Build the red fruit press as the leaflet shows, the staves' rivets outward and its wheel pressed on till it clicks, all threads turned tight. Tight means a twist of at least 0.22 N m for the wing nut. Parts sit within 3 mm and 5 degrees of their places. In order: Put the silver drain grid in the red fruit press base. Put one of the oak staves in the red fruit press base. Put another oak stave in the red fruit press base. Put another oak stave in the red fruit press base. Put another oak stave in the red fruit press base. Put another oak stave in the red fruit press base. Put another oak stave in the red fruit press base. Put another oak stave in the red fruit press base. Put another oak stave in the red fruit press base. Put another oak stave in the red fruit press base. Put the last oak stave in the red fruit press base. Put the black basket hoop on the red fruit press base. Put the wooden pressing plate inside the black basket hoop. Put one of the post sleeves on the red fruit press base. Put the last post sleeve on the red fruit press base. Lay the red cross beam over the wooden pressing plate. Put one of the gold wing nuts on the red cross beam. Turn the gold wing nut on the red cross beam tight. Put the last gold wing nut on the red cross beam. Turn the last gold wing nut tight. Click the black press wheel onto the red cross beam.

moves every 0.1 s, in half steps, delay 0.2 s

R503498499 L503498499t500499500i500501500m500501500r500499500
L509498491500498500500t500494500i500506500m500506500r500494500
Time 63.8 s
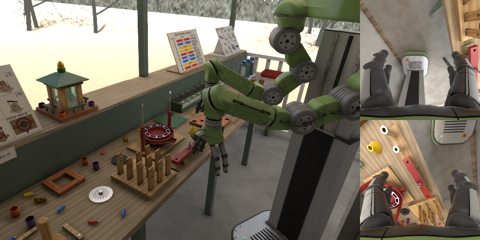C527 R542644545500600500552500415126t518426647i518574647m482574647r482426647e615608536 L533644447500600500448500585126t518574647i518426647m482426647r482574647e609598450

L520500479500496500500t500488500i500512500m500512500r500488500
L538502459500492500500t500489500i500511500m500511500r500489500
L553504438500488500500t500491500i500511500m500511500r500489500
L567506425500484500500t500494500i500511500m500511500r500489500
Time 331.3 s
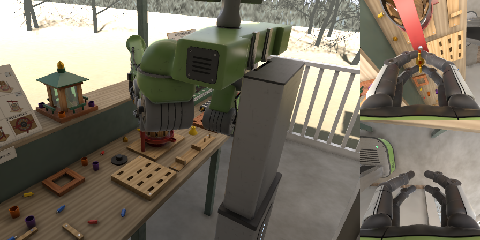C527 R594673556501600501546499589019t519482646i518517646m482518647r482483647e558628489 L455622536500600500559500419001t518507647i518491647m482493647r482510646e473586465

L513510505e509502505
L504514497
L500512496
L500514496
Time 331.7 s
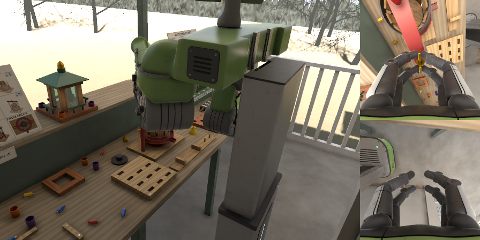C527 R595673556501600500546499589019t519482646i518517646m482518647r482483647e558628489 L459624538500600500559500419001t518507647i518491647m482493646r482510646e476584466

L500514496
hold
hold
L498504495
L498496495
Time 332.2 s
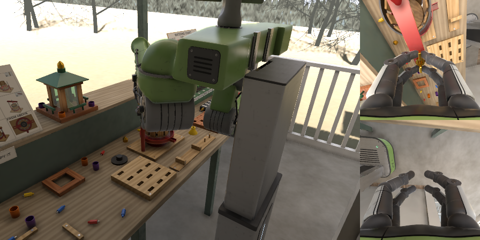C527 R595673556501600501546499589019t519482646i518517646m482518647r482483647e558628489 L459624538500600501559501419000t518507647i518491647m482494646r482510646e476585466

L491492491
L485490485
L482490479
Re501502503 L478492477e490490488
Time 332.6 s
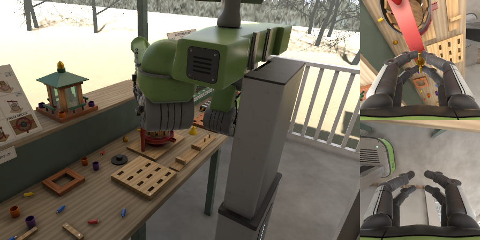C527 R594673556501600500546499589019t519482646i518517646m482518647r482483647e558628489 L459623538500600500559500419001t518507647i518491647m482494646r482510646e476584466

Re501504503 L479494480e490486488
L482496483
L490498488
L497498494499500502500
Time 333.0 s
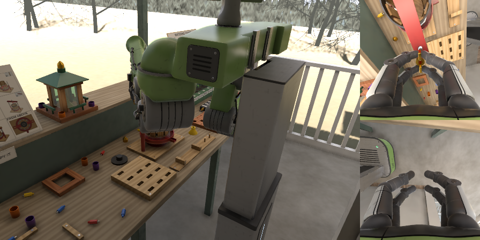C527 R594673556501600501546499589019t519482646i518517646m482518647r482483647e558628489 L454622535500600500559500419001t518507647i518491647m482494646r482510646e474583463

hold
hold
hold
L512500504m500515493
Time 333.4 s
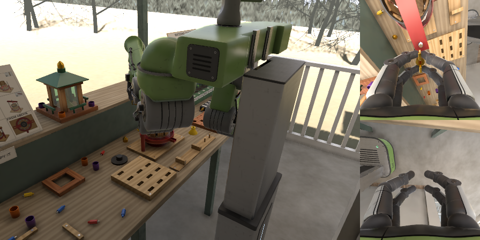C527 R594673556501600500546499589019t519482646i518517646m482518647r482483647e559628490 L453622534500600500559500419001t518507647i518491647m482494646r482510646e473583463

L523502512
L530502516503500499500
L528502515
L520508509
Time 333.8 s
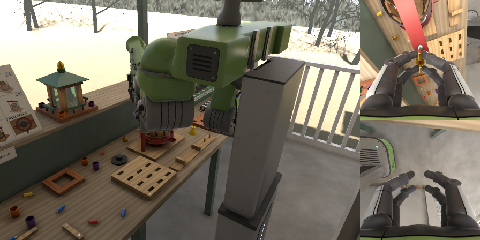C527 R594673556501600501546499589019t519482646i518517646m482518647r482483647e558628490 L456623536500600500559500419001t518507647i518491647m482493646r482510646e475583465

L511512501
L502514496
L500512496
hold
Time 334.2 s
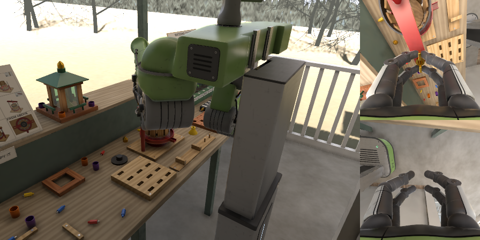C527 R595673556501600500546499589019t519482646i518517646m482518647r482483647e558628489 L459624538500600501559501419001t518507647i518491647m482493646r482510646e476584465

L502504496
hold
hold
L502504496500512500500
L502504496500528500500
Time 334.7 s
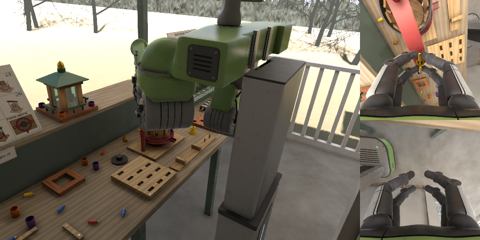C527 R594673556501600501546499589019t519482646i518517646m482518647r482483647e558628490 L459626538500600501559501419000t518507647i518491647m482493646r482510646e476585465

L502504496499550502500
L502506496499566502500
L502506496499572502500
L502506496498568499500
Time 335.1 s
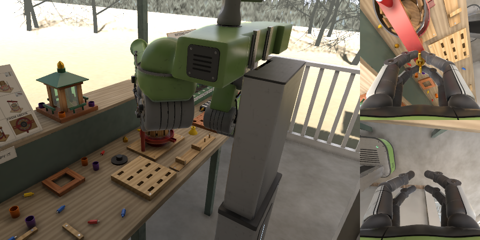C527 R594673556501600501546499589019t519482646i518517646m482518647r482483647e559628490 L459626538500600501536501407000t518507647i518491647m482493646r482510646e476584465

L502506496498552499500
L502506496500536500500
L502506496500532500500
L502506496499534502500
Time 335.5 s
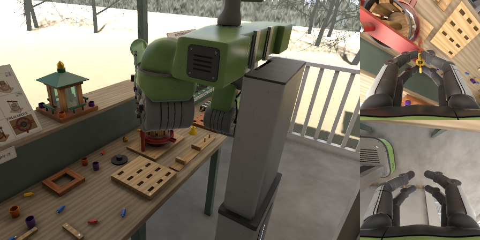C527 R594673556501600501546499589019t519482646i518517646m482518647r482483647e559628490 L459626538500600501498501400000t518507647i518491647m482494646r482510646e476583465

L502506496499538502500
L502506496500538500500
L502506496500534500500
L502506496500530500500
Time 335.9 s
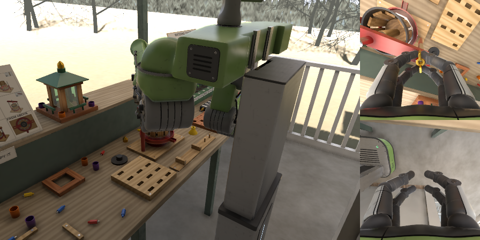C527 R594673556501600501546499589019t519482646i518517646m482518647r482483647e559628490 L459626538500600501474501403000t518507647i518491646m482494646r482510646e476582464

L502506496500534500500
L502506496497540501500
L502506496499536502500
L502506496500530500500
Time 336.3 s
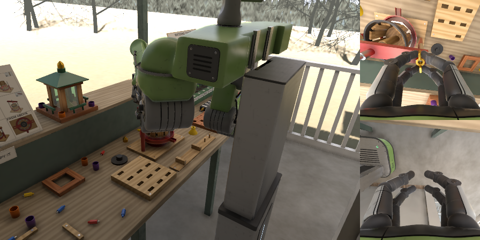C527 R594673556501600501546499589019t519482646i518517646m482518647r482483647e559628490 L459626538501600501449502414000t518507646i518491647m482494646r482510646e476580464

L502506496500534500500
L502506496500546500500
L502506496500558500500
L502506496500564500500
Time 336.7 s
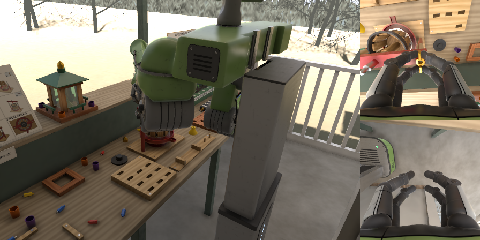C527 R594673556501600501546499589019t519482646i518517646m482518647r482483647e559628490 L459626538501600501432501427000t518507647i518491646m482494646r482510646e476580464

L502506496500554500500e500502504
L502506496500540500500
L502506496500532500500
L502506496500534500500
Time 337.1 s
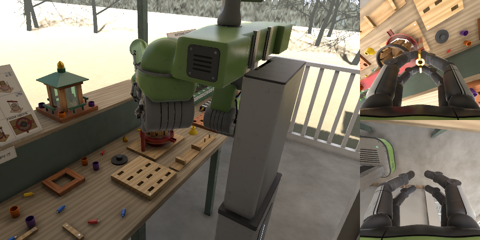C527 R594673556501600501546499589019t519482646i518517646m482518647r482483647e559629490 L459626538501600501409501459000t518507646i518491646m482494646r482510646e476578464

L502506496500544500500e501504503
L502506496499552502500
L502506496500548500500
L502506496500534500500t500491496i500514494m500511495r500488495
